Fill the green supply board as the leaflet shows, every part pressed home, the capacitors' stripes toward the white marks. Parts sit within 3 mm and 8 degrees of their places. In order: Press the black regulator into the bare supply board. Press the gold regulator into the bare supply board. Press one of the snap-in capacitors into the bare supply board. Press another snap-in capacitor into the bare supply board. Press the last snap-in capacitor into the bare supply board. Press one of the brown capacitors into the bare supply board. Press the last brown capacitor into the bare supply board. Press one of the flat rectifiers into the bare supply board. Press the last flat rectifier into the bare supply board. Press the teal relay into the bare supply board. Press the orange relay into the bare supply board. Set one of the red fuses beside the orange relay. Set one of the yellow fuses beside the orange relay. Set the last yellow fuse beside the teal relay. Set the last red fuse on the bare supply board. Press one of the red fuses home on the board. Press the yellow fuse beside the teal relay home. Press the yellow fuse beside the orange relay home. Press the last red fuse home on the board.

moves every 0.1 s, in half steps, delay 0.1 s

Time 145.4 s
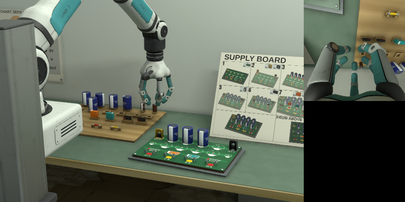C518 R497629668499600506476494597041t500472646i527491647m517523647r483523647l473492646e455514587

R423500607501548506500
R424500609501548506500
R427498603503546505500
R440500585503538505500
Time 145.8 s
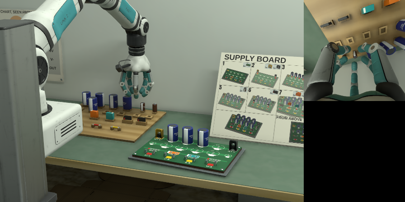C518 R480629692498600507512494599041t500472646i527491647m517523647r484523647l473492646e449527599

R457504560502528504500
R478508532501516502500
R492512511
hold
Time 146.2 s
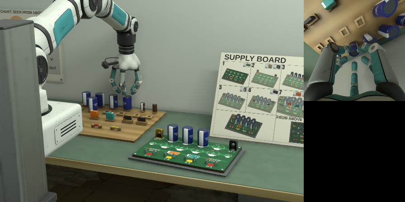C518 R474631701497600507525494597041t500472646i527491647m517523647r484523647l473492646e446535604

hold
hold
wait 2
R503500496
R504500495
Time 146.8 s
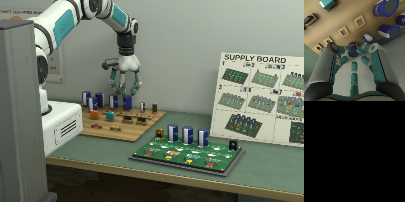C518 R474631701497600507525494597041t500472646i527491647m517523647r484523647l473492646e446536604

hold
hold
hold
R499506498501504502500
R499516498501506502500
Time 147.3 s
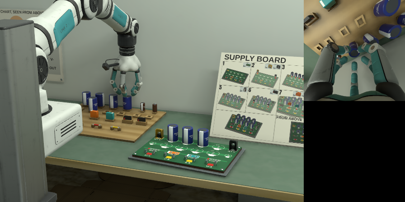C518 R474632701497600507525494597041t500472646i527491647m517523647r484523647l473492646e446536604

R501524497
R501524497
R501516497
R501508497
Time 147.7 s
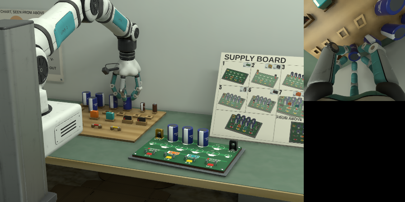C518 R474637701496600508528494596041t500472646i527491647m517523647r484523647l473492646e447539605

hold
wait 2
Rt500503500i496501500m498497500r502497500l503501500
Rt500504500i495502500m497496500r503496500l504501500
Rt500504500i495502500m497496500r503496500l504501500
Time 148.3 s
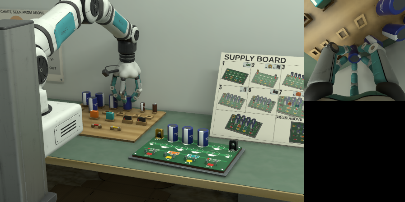C518 R474638701496600508528494596040t500472646i527491647m516523647r484523647l474492646e447539605

Rt500504500i494502500m497496500r503496500l505501500
Rt500504500m500499500r500499500l505501500
Rt500507497i488504494m493490494r507490494l510503495
Rt500523486i467511476m480472477r520472477l531510478
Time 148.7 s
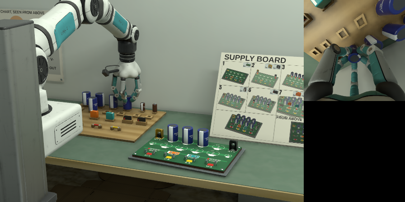C518 R474638701496600508528493596033t500476647i522493648m514520647r486520647l477493647e447539605

Rt500534473i454515454m472461456r529461456l545515456
Rt500536470i452516449m471459451r530459451l547515451
Rt500536469i453516448m471459449r530459449l547515450
R501496497t500535470
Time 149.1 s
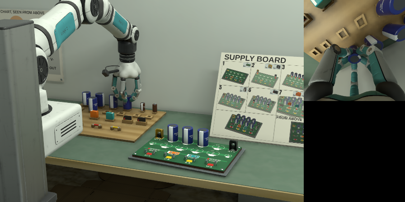C518 R474638701496600508528494596028t500479645i520494646m512519645r487518646l479493645e447539605

R501494497t500535471
R501490497i453515449l546515451
R501484497
R503478496
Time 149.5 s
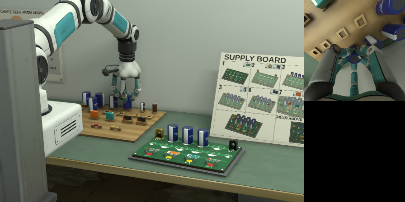C518 R474637701496600508528493596028t500480644i520494646m512519645r486518646l480494645e447539605

R505474493500498500500
R517456476500490500500
R537432449500480500500
R559428422500468500500
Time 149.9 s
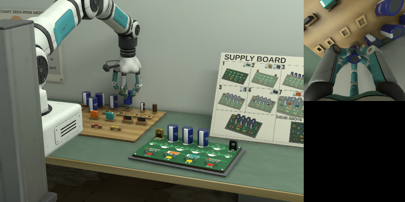C518 R476631699496600507525494597028t500480644i520494646m512519645r486518646l480494645e447534603

R576446402499458498500
R582470392497454499500
R585488391497452499500
R585498391497452499500m472458449r531460448l546516450
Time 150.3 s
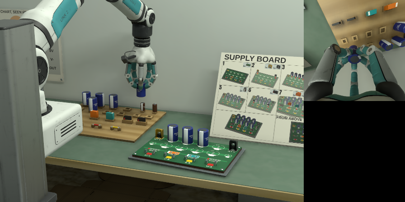C518 R491620680495600506496494600028t500480644i520494646m512519645r486518646l480494645e453517591

R584498389497452499500
R584498389499452498500
R583498390499452498500
R583498390498452501500
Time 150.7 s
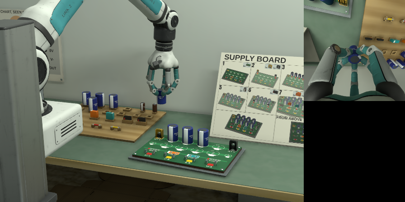C518 R509620656494600504460494592028t500480644i520494646m512519645r487518646l480494645e460510580

R584498392498452501500
R584500392498452501500
R583498390500452500500
R583498390500452500500
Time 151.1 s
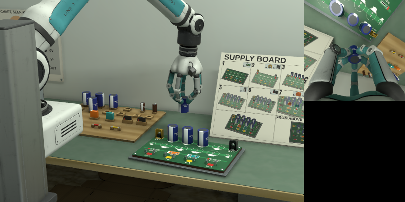C518 R528620632492600501430494571028t500480644i520494646m512519645r487518646l480494645e468507570

R582500392500452500500
R572514404498458501500
R556532421498466501500
R536550448500476500500
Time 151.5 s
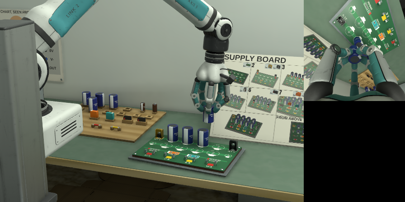C518 R547622607491600498409493541028t500480644i520494646m512519645r487518646l480494645e479510560

R517558476
R503550494
R497530499
R497512499500500500500
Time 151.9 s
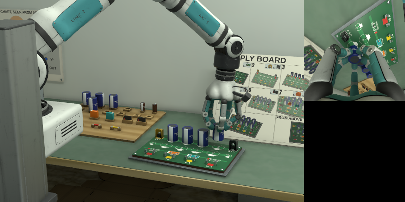C518 R551633602491600497406493534028t500480644i520494646m512519645r487518646l480494645e483514561

hold
hold
Rt500534472i453516449l546516451
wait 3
R496498500
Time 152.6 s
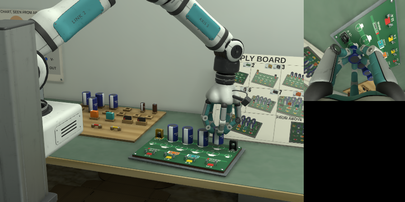C518 R551635602491600497406493534028t500480644i520494646m512519645r487518646l480494645e483515561

hold
hold
R497496499t500534473m472457448r531460448
hold
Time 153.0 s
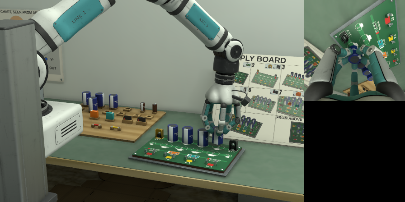C518 R550635602491600497406493534028t500480644i520494646m512519645r487518646l480494645e483515561

hold
R500502500499498498500
R503506501501496497500
R503508501501496497500
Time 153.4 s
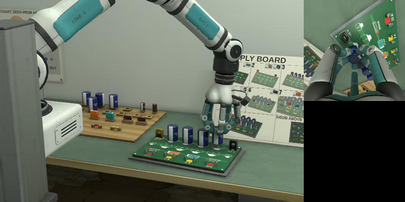C518 R550635602492600497406493533028t500480644i520494646m513519646r488519646l480495645e483515561

R501506497
R499502498
R499502498
R497506499
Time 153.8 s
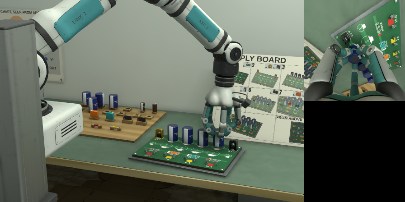C518 R551637602493600497405494531028t500480644i520494646m513519646r488519646l480495645e483516562

R497512499i453517449l546515452
R497522499
R496528497
R496534497t500535471i452515449m471459450r529459450l546514452
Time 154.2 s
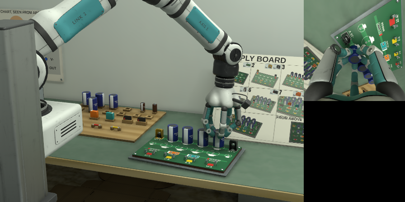C518 R551638602493600497405494532028t500480644i520494646m513519645r488519645l480494645e484517562

R496540497
hold
hold
R497518499
